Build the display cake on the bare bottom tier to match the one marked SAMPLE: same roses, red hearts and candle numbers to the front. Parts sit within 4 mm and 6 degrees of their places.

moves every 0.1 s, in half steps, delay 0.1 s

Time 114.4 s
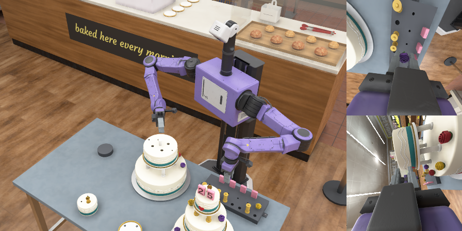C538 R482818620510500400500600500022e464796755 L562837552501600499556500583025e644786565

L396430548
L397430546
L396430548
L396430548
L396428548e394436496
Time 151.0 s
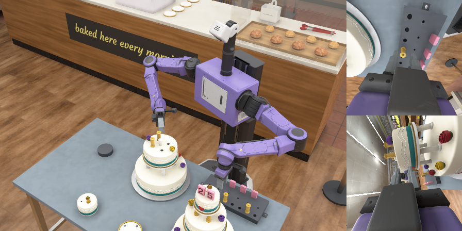C538 R482818620510500401500600500022e464796755 L557843544500600501556499583034e639783562

hold
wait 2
L500500500
hold
L502506501
L502516501
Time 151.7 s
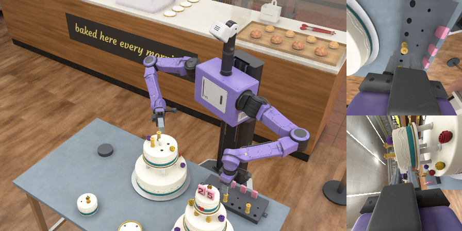C538 R482818620510500400500600500022e464796755 L561846541500600500556500583034e642785564

L502534501
L499550502
L500556500
L500548500
L500532500
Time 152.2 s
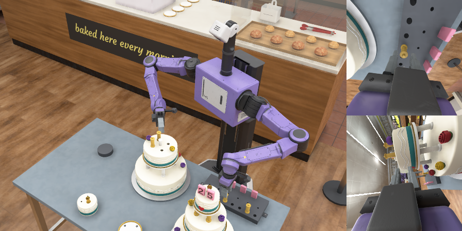C538 R482818620510500400500600500022e464796755 L562854541500600500556500583034e641785563

L499516502
L500506500
hold
L500500500500500500465
hold
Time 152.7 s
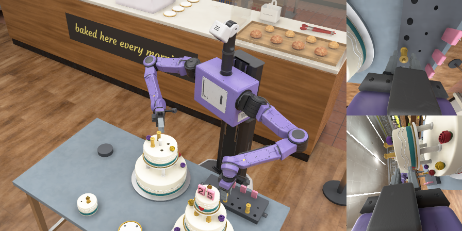C538 R482818620510500400500600500022e464796755 L562858541500600500556500583034e641785563

hold
hold
L500492500
L500480500
L497458501
L495434502
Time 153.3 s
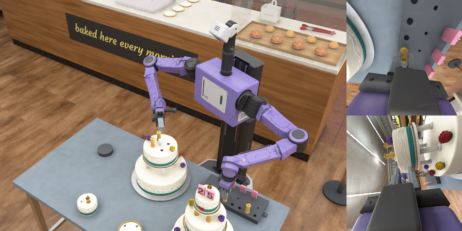C538 R482818620510500400500600500022e464796755 L562857541500600500556500583021e641785563

L479418509
L459414518
L435414529
L421414534
L415412538
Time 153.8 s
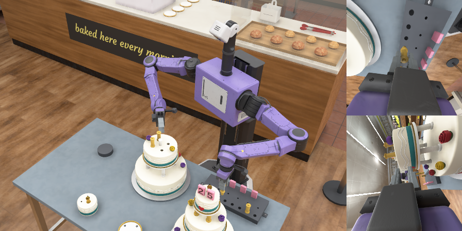C538 R482818620510500400500600500022e464796755 L556841543500600500556500583021e638782561

L412412539
L412412539e420446480
L412412539
L409412540
L409412540
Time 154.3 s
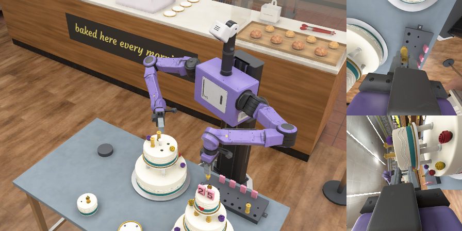C538 R482818620510500400500600500022e464796755 L535820552501600500556500583021e617767555

L409412540
L412412539
L412412539
L412412539e412446528
L410416538e408452533
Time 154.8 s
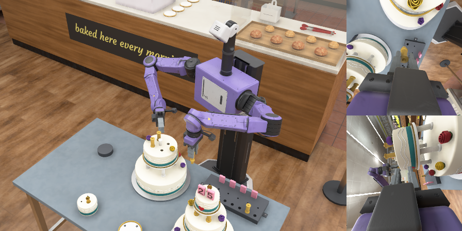C538 R482818620510500400500600500022e464796755 L516801560501600500556500583021e597753559

L407420541e405456540
L400436543e398464548
L391458548499498502500e394476553
L397480546
L408494539
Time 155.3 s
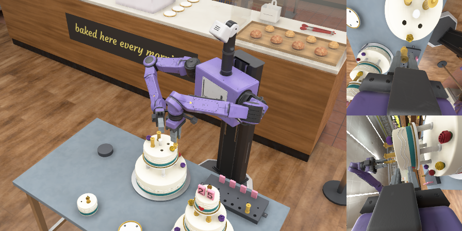C538 R482818620510500400500600500022e464796755 L494787569501600500556500583021e575746569

L433504528
L461514517
L483520506
hold
hold
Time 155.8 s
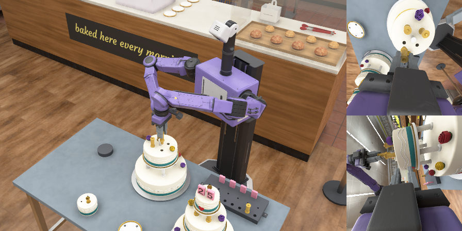C538 R482818620510500400500600500022e464796755 L483789575500600500555500583021e566747574

hold
hold
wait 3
L500510500
L500522500
L502536501
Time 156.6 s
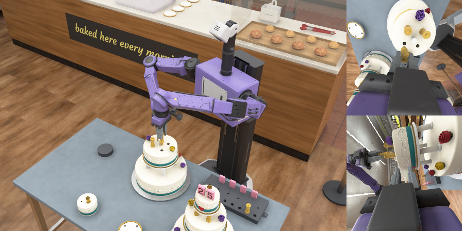C538 R482818620510500400500600500022e464796755 L483790574500600500555500583021e566747573

L502544501
L502542501502500501500e502522484
L500534500
L500530500
L500530500
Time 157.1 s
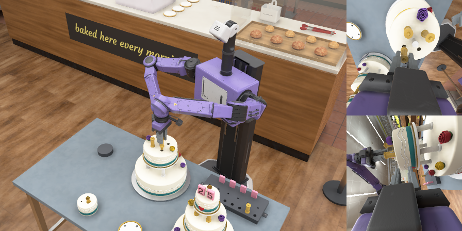C538 R482818620510500400500600500022e464796755 L483798574500600500555500583021e567751571

L500530500
L500528500
L500520500
hold
hold
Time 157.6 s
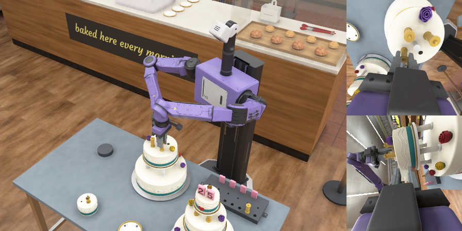C538 R482818620510500400500600500022e464796755 L483804574500600500555500583021e567753570

hold
L500500500500500500510
hold
hold
hold
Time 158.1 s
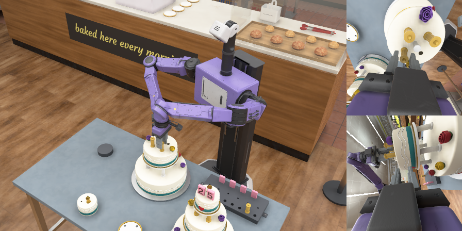C538 R482818620510500400500600500022e464796755 L483804574500600500555500583031e567753569

L500496500
L500484500
L500468500
L504448500
L510438495500500500503
L529448486e524482494
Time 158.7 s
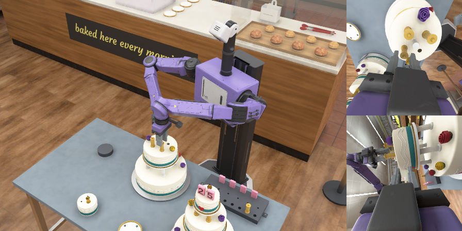C538 R482818620510500400500600500022e464796755 L483796574500600500555500583035e567750571

L551472475e545492477
L577506461e575506456
L596534451e596518447
L608552447e607530445
L611560446e609538450
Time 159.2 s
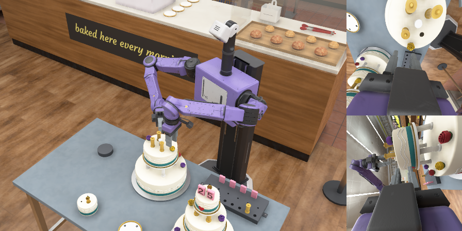C538 R482818620510500401500600500022e464796755 L497796568499600500555500583034e578750565

L611562446e610542459
L611562446e609546467
L611562446e608550475
L613564447e610556482
L611564446e604558491
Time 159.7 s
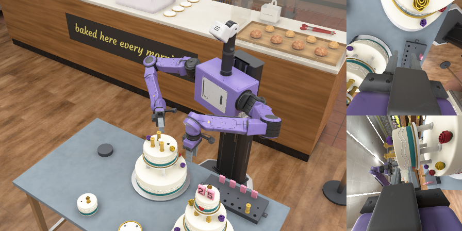C538 R482818620510500401500600500022e464796755 L523811555499600501555500583034e607761556

L611564446499502497500e605562500
L612564444
L612562444
L612562444
L611562446
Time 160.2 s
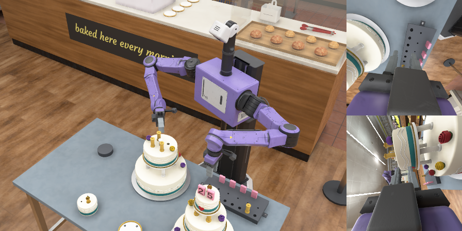C538 R482818620510500401500600500022e464796755 L547824543499600500556500583034e630775558

L611564446
L611564446
L611562446
L611562446
L606560449
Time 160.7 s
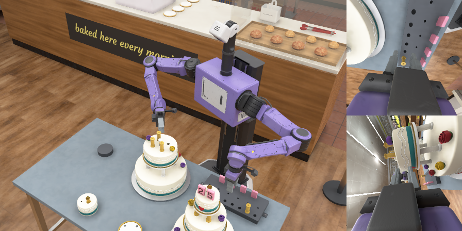C538 R482818620510500401500600500022e464796755 L570837532500600501556500583034e647788567

L598556452
L578544464
L555530474
L529516486
hold
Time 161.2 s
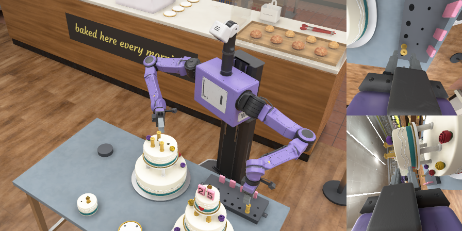C538 R482818620510500400500600500022e464796755 L586846524500600501556500583034e654794574

hold
hold
L500510500
L500522500
L501542498
L501554498
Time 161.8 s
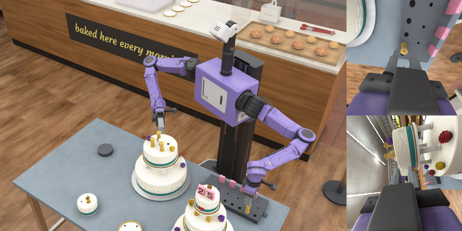C538 R482818620510500400500600500022e464796755 L586848524500600500556500583034e654795574

L501554498
L500542500
L500524500
hold
hold
